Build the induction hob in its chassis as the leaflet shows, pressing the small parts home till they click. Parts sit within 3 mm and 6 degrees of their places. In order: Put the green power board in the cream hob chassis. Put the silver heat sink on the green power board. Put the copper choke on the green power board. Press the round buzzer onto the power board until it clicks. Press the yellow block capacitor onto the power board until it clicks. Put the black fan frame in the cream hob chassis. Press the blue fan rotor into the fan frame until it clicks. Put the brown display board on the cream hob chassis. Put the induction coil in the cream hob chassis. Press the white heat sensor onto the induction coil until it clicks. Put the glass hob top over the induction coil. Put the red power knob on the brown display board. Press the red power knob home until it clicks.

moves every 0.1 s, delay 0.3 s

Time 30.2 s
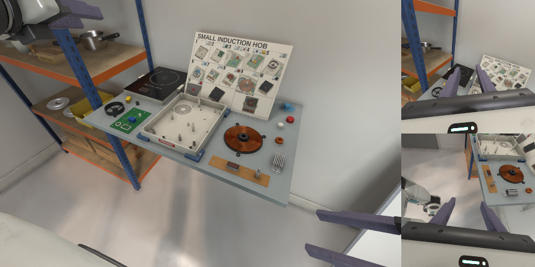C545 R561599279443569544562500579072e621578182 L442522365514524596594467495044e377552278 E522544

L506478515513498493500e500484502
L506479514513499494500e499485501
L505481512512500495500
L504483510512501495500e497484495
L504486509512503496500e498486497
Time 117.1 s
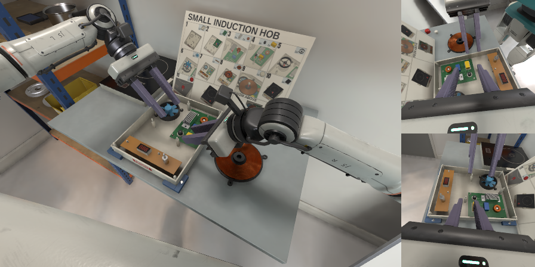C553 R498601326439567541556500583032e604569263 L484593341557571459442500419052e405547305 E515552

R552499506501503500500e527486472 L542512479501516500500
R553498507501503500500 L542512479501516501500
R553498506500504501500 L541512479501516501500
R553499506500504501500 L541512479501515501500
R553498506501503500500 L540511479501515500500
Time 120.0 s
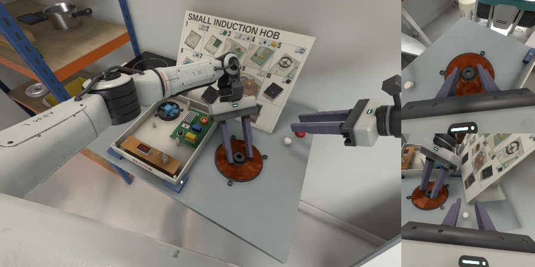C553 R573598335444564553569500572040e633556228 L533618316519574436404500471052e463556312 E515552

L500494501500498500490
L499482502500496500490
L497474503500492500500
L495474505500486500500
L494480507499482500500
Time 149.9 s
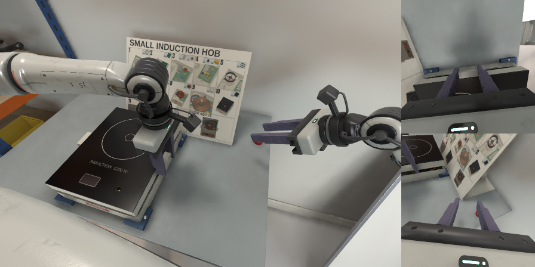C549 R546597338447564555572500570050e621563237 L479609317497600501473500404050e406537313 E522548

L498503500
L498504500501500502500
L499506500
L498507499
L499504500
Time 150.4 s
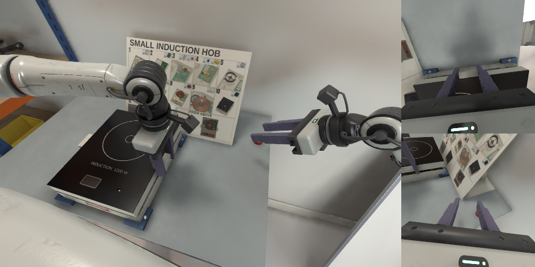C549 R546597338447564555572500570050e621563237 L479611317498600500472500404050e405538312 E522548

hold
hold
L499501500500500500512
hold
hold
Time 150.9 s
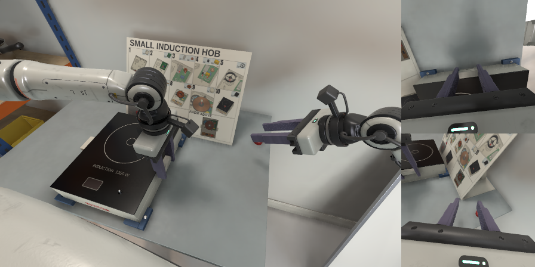C549 R546597338447564555572500570050e621563237 L479613317499600500472500404050e405539312 E522548

hold
hold
hold
L500500500500500500500
hold
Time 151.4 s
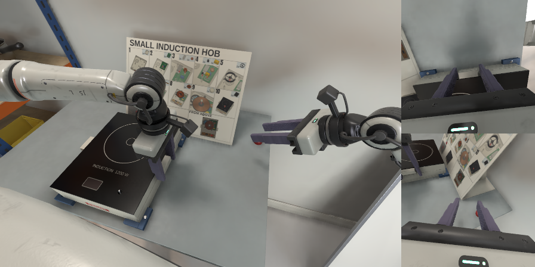C549 R546597338447564555572500570050e621563238 L478614317499600500472500404062e404539312 E522548

hold
R504507508 L501500500
R508515516 L502498500
R510521521 L502488500e500492501
R511522524 L501475500e498487500
R511519521500501500500 L499462500e499483499
R509514516 L498454500500499498500
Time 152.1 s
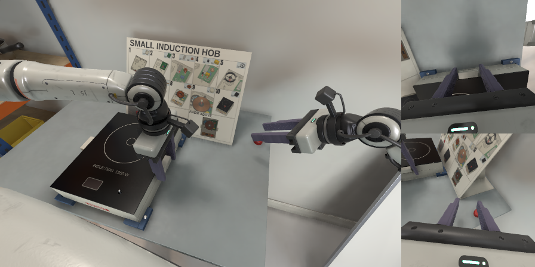C549 R548601342447564555571500570050e620564239 L479613317499600500472500404062e405539312 E522548

R505508509 L492459501499497492500
L484471502498495487500
L480482504498494484500
L480488504498494483500
L480490504498494483500
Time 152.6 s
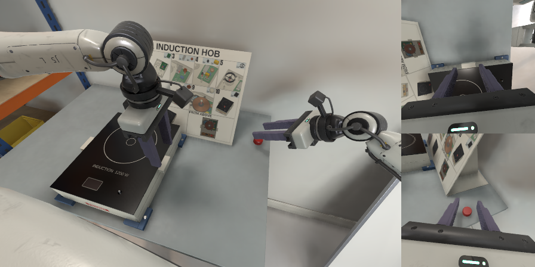C549 R553610352447564555572500570050e614567244 L477594317504600500474501403062e399531308 E522548

L480490505498494484500
L480491505497494484500
L480490505497494483500
L479490504498494483500
L479490504498494483500
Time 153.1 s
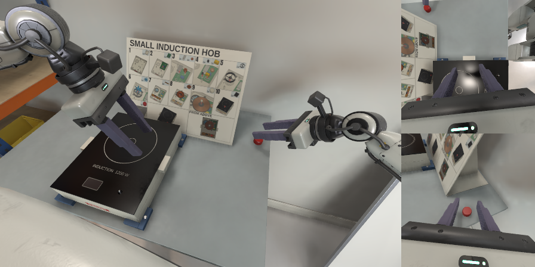C549 R553610352447564555572500569050e615567244 L466586319536593499487504401062e378534283 E522548

L479489505498494484500e493505464
L480489505498494484500e495506468
L482490505499495486500e497507475
L485492504499496489500
L492496502499498494500
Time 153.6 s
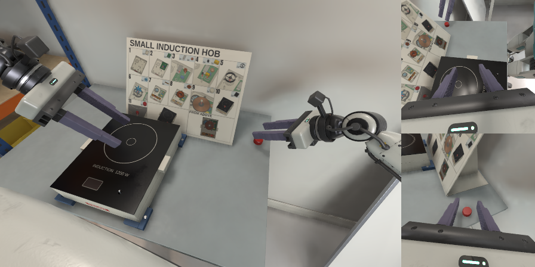C549 R553610352447564555572500569050e615567244 L454580322564577502500502400062e369535259 E522548

hold
hold
R501511501 L501500500500500500500
R501522501
R501524500
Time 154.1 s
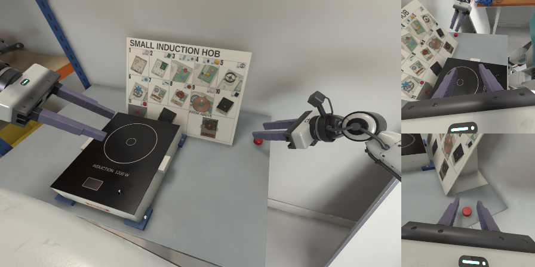C549 R553610352447564555572500569050e615567244 L448576324576564505506500400062e368538251 E522548

R501519500
R500512500
hold
hold
hold
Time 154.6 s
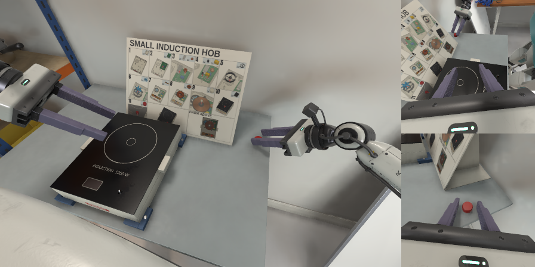C549 R553619352447564555572500570050e612571243 L448576324576564505506500400062e368538251 E522548

R501500500500500500460
R501500500500500500460
R500500500500500500460
hold
R500500500500500500460
R500500500500500500490
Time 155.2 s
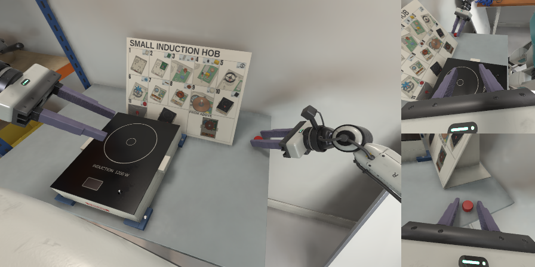C549 R553620352447564555572500569050e612572243 L448576324576564505506500400062e368538251 E522548

R498493499500500500490
R494482497500499500490
R483476491
R468476483500498500500
R458481477500496500500
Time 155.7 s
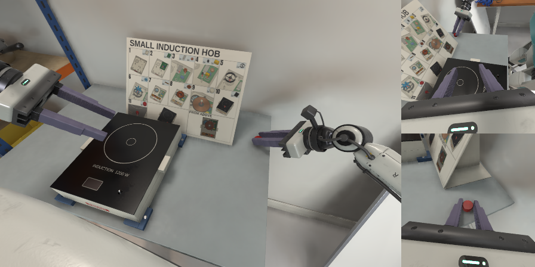C549 R553619352447564555572500569030e613571243 L448576324576564505506500400062e368538251 E522548

R454486475500496501500
R452490474500496501500
R452492474500496500500
R452492474500496500500
R452493473499496501500
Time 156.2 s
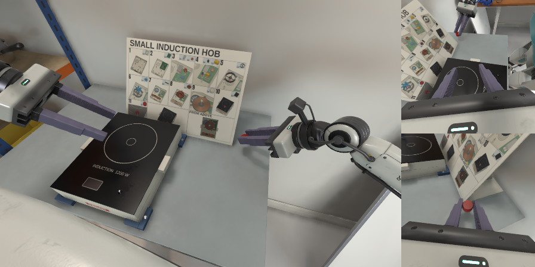C549 R535608342444564553569500573030e614568244 L448576324576564505506500400062e368538251 E522548

R452493474499496501500
R452492474500496500500
R452492474500496500500
R452493474500496500500
R453493474500496500500e473505518
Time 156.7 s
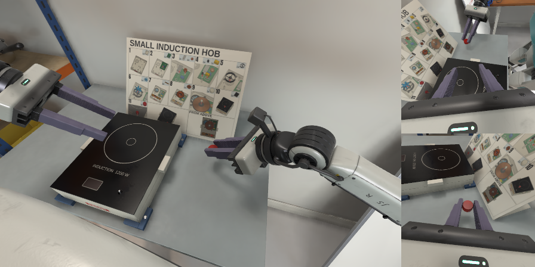C549 R508603327440564548563500577030e607572249 L448576324576564505506500400062e368538251 E522548

R453492474500496500500e470504518
R453492474500496500500e466504517
R452493474500496500500e464505515
R453494474500496500500e461504514
R453496474500497500500e460503512
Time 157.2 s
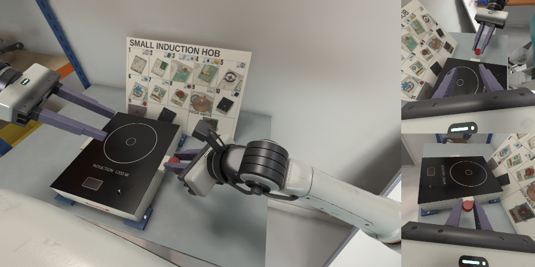C549 R482599313437564544557500582030e592575258 L448576324576564505506500400062e368538251 E522548

R461501478500497501500
R474508485
R487509492
R495504498500499500500
hold
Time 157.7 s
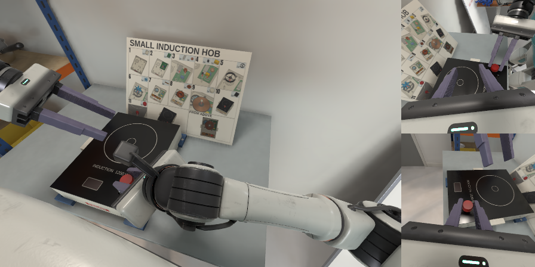C549 R457597299435564540552500585030e572578265 L448576324576564505506500400062e369538251 E522548

hold
R501500500
R500502500
R498505499
R497507499
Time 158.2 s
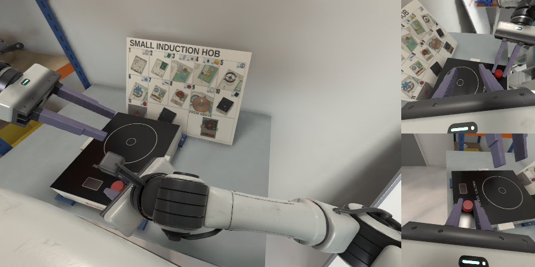C549 R453599297434564539551500586030e569579265 L448576324576564505506500400062e368538251 E522548

R498510500
R500509500
hold
hold
R501503500499500499514
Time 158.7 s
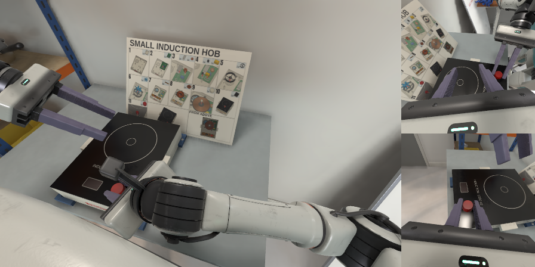C549 R452602296434564539551500586030e568581264 L448576324576564505506500400062e368538251 E522548

hold
hold
R500502501500500499500
R500498500
R500489500
R500482500
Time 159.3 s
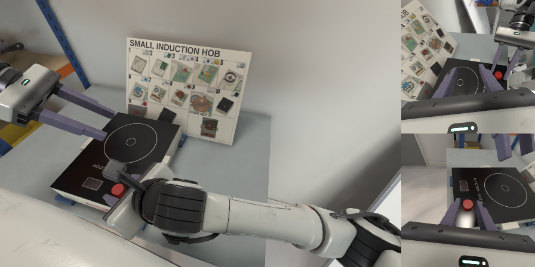C549 R452603296434564539551500586044e569581263 L448576324576564505506500400062e368538251 E522548

R500487500
hold
R500499500
hold
R500499500500500501460
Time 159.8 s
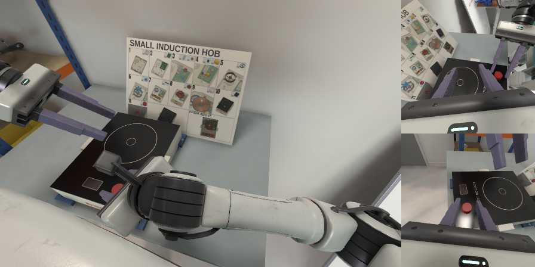C549 R452598296434565539551500586044e568579265 L448576324576564505506500400062e368538251 E522548

R500500500500500501460
R500500500500500500460
hold
R500500500500500500464
hold
R500501500
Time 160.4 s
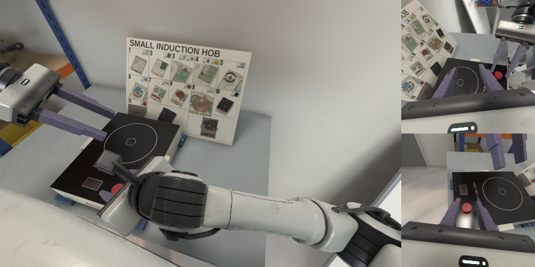C549 R452598296434564539551500586036e568579265 L448576324576564505506500400062e368538251 E522548

R500503500
R500505500
R501510500500500499500
R502514499
R503520498498500498500
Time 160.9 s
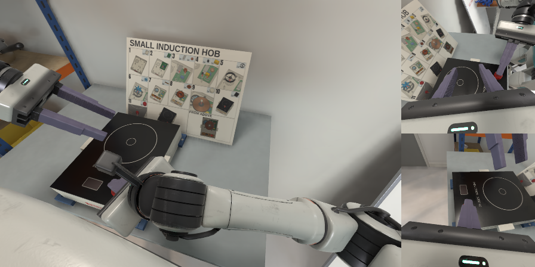C549 R452599296434564539551500586000e568579265 L448576324576564505506500400062e368538251 E522548

R504525499497501496500 L499501500
R505525500
R505525500497501495500
R504520502
R503514503497501495500
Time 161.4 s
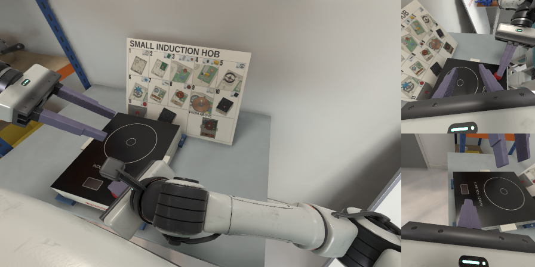C548 R451600296432562540550500586000e568581264 L448576324576564505506501400062e368538251 E522548

R501508503497501496500
R500503502498501497500
R500502501
R500502501499500499500
hold
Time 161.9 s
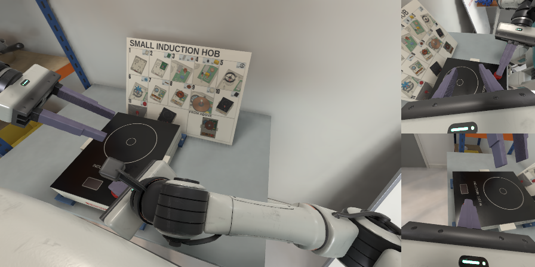C548 R452600296433563540551500586000e569581264 L448576323576564505506500400062e368538251 E522548

hold
R502491500500500499540
R506479500500500499540
R516469499499500500540
R526464499499500500540
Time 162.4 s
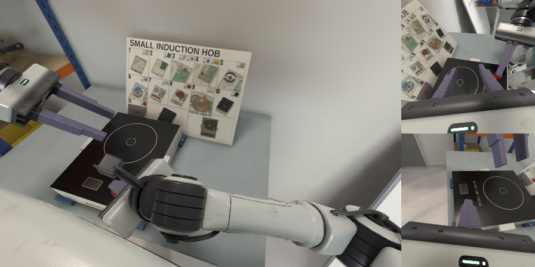C549 R452600296434564539551500586000e568580264 L448576323576564505506500400062e368538251 E522548

R532463499500500500540
R535464499500500500540
R536466499500500500534
R535467500
R531471500
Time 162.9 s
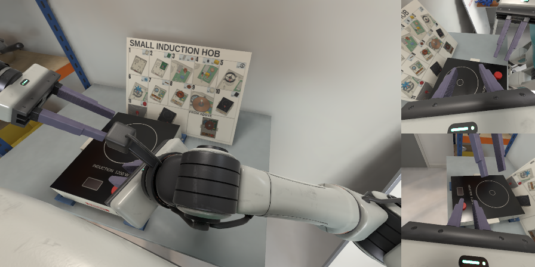C549 R463583296434564539551500586036e575573268 L448576323576564505506500400062e368538251 E522548

R524477499
R513488499
R504496500
hold
hold
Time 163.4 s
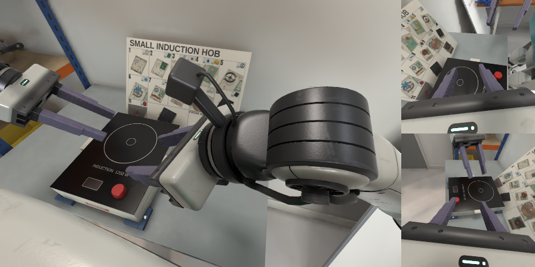C549 R480566295434564539551500586070e588564267 L448576323576564505506500400062e368538251 E522548

hold
hold
hold
R499501500
hold
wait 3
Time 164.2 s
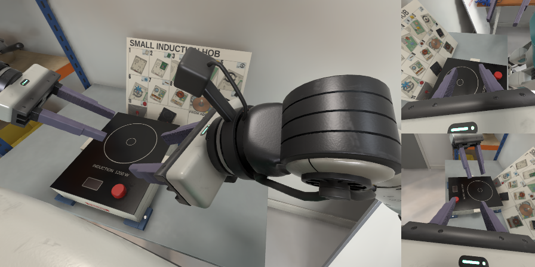C549 R481565295434564539551500586070e588564267 L448576323576564505506500400062e368538251 E522548

hold
hold
hold
hold
hold
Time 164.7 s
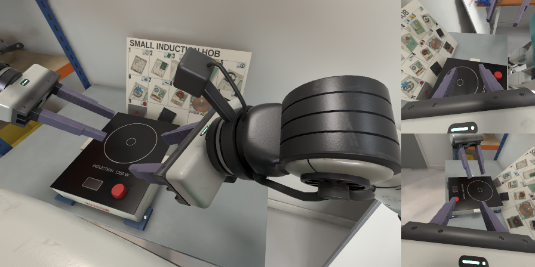C549 R481565295434564539551500586070e588564267 L448576323576564505506500400062e368538251 E522548

hold
hold
hold
hold
hold
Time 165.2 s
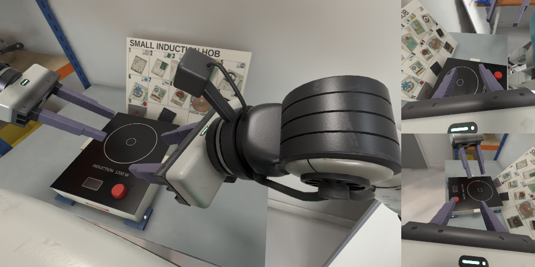C549 R481565295434564539551500586070e588564267 L448576323576564505506500400062e368538251 E522548

done
